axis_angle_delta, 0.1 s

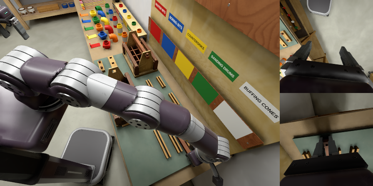R -23 -735 30, 0 0 -100, -54 84 0, 17. L 374 172 301, 0 0 -100, 0 100 0, 94. Base. Camera -134 -513 679, 55 7 -83, 13 -99 0

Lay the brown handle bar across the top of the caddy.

right position: -0.3 0.5 3.2; rotation: 0.79 -0.62 -0.01 0.2; gripper: 0.8
left position: 0.0 0.0 0.0; rotation: -1.00 -0.07 0.01 0.1
base: 0.0 0.0 0.0
